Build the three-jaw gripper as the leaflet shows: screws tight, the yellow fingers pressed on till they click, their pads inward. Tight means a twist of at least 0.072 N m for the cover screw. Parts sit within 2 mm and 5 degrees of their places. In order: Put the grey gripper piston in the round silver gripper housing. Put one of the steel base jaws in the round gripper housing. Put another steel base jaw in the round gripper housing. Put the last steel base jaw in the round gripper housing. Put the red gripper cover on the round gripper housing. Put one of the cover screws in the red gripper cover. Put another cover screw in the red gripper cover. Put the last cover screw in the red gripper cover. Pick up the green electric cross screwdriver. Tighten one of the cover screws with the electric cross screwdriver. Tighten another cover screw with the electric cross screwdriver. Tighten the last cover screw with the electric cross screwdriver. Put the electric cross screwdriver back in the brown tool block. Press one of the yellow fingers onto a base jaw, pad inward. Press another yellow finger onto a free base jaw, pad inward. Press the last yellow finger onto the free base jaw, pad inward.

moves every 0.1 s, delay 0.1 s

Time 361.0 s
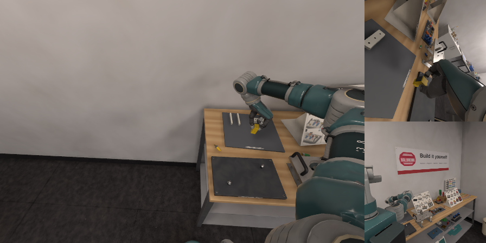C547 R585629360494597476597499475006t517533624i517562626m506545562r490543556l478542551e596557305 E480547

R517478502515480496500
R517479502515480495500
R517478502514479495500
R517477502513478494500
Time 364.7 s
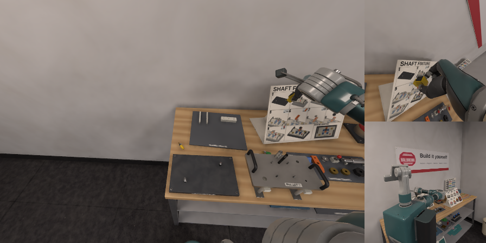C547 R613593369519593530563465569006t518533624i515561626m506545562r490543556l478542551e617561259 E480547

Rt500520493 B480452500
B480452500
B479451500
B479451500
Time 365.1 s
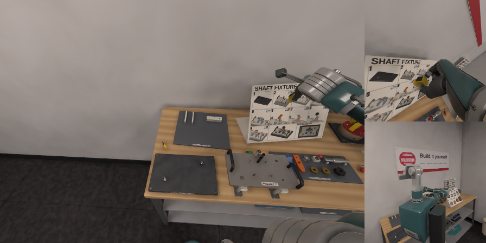C547 R613593369519593530563465569006t517533624i515562626m506545562r490543556l478542551e617561259 E480547

B479451500
B479451501
B479451501
B479451500
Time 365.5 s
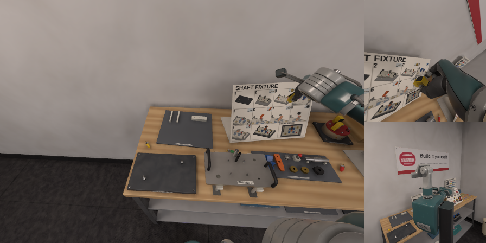C547 R613593369519593530563465569006t517533624i515562626m506545562r490543556l478542551e617561259 E480547

B480452500
Rt500520493i504479492 B481454500
B481456500
B481457500
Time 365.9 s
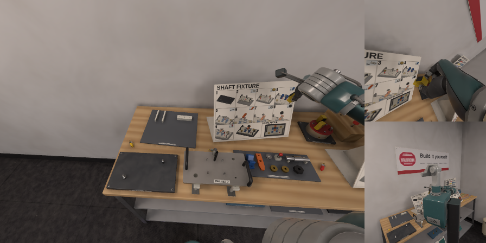C547 R613593369519593530563465569006t516533624i515562626m506545562r490543556l478542551e617561259 E480547

B482458501
B483460501
B484463500
B485465500
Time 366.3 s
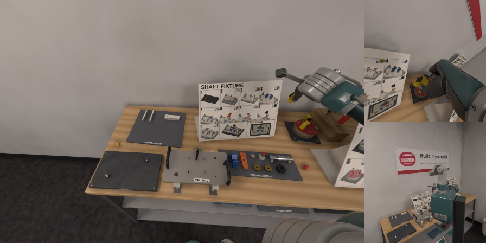C547 R613593369519593530563465569006t515533624i516562626m506545562r490543556l478542551e617561259 E480547

B487467500
B488470500
B489473500
B490476500
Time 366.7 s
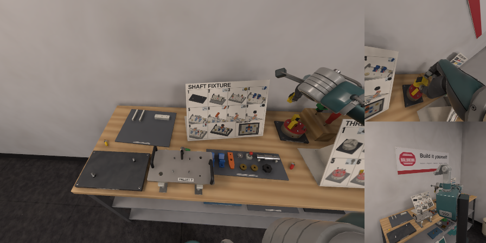C547 R613593368519593530563465569006t515533624i516562626m506545562r490543556l478542551e618561259 E480547

B491479500
B492482500
B494486500
Rt503519494 B495489500
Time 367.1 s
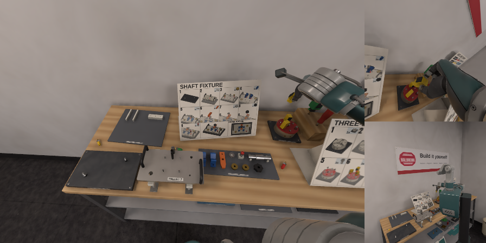C547 R613593368519593530563465569006t515533624i516562626m506545562r490543556l478542551e619561259 E480547

B497492500
hold
hold
Rt503520493
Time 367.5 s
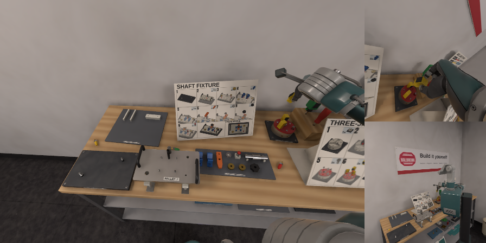C547 R613593368519593530563465569006t515532624i517561626m506545562r490543556l478542551e619561259 E480547

hold
hold
hold
R505505500499500501500
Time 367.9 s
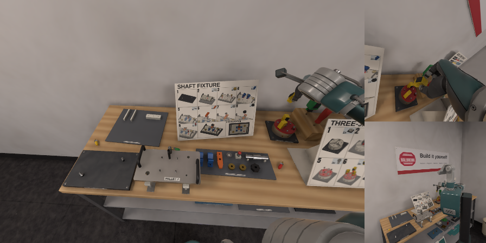C547 R613593369519593530563465569006t515532624i517561626m506545562r490543556l478542551e620561259 E480547

R510512502497500502500
R516518503495500503500
R520522504493500504500
R526529506492500504500
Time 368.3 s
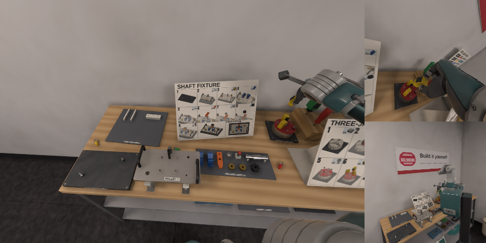C547 R618599370516596525564471571006t515532624i517561626m506545562r490543556l478542551e620561259 E480547

R530534508490501503500
R532537508487501500500
R531537509484502496500
R530538509482502492500t504520493
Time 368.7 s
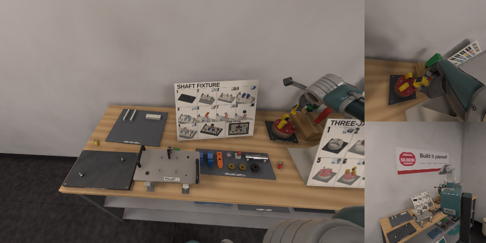C547 R631614373514599507566485574006t515532624i517561626m506545562r490543556l478542551e618559266 E480547

R529536510482502490500
R523531508485501491500
R516526505489501493500
R509520501493501495500
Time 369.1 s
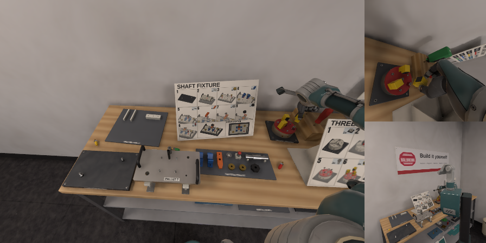C547 R643629376525595483566496575006t516532624i517561626m506545562r490543556l478542551e612557283 E480547

R504515499
R501511498499500499500
R500509497
hold
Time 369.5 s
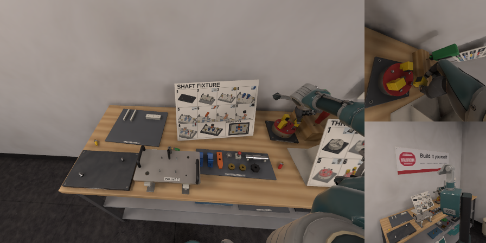C547 R645636376528593478567497575006t517532624i517561626m506545562r490543556l478542551e608559289 E480547

R498501499
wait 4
R499498498
R498498498
hold
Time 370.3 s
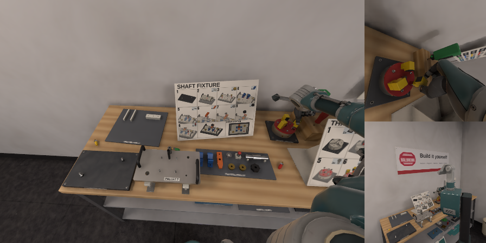C547 R645637376528593478567497575006t517532624i517561626m506545562r490543556l478542551e608559290 E480547

hold
hold
R499500498500498500500
R500501498500496501500
R500501498500495501500
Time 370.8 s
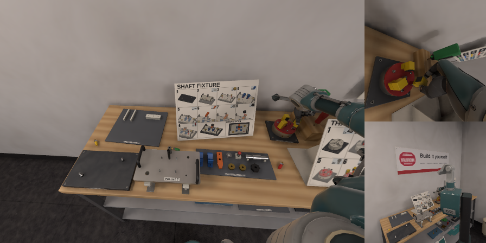C547 R645637376528593479566497575006t517532624i517561626m506545562r490543556l478542551e608559290 E480547

hold
R499500498500498500500
R499500498500498500500
hold
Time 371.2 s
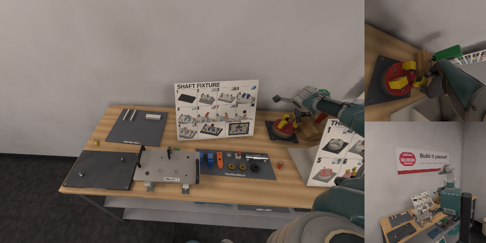C547 R645638376528594480562498578006t517532624i517561626m506545562r490543556l478542551e609559289 E480547

hold
R499499497
R499500497
R499501497
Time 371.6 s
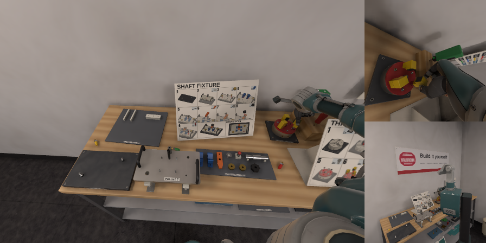C547 R645638376529594480561498579006t517532624i517561626m506545562r490543556l478542551e609559288 E480547

R499501498
R499501498
R499501498
R499502498
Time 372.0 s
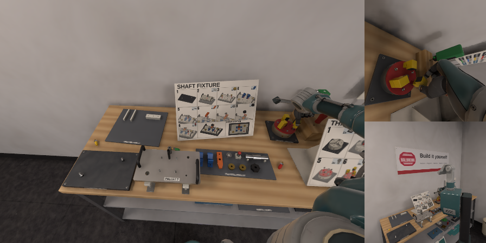C547 R645639376529594480561498579006t516532624i516561626m506545562r490543556l478542551e609559289 E480547

R499502498
R499502498
hold
hold
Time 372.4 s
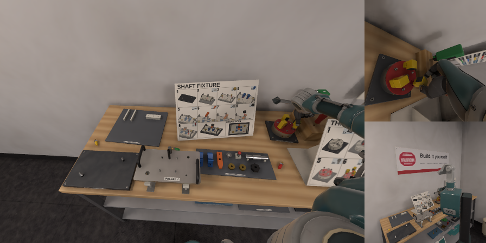C547 R646639376529594480561498579006t516532624i516561626m506545562r490543556l478542551e609560289 E480547

R499501498
R499499498
R499498498
R499497498
R498496498
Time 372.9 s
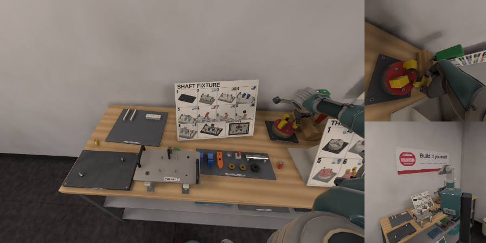C547 R645639376529594480561498579006t516532624i516561626m506545562r490543556l478542551e609559289 E480547

R498496498
R499496498
hold
hold
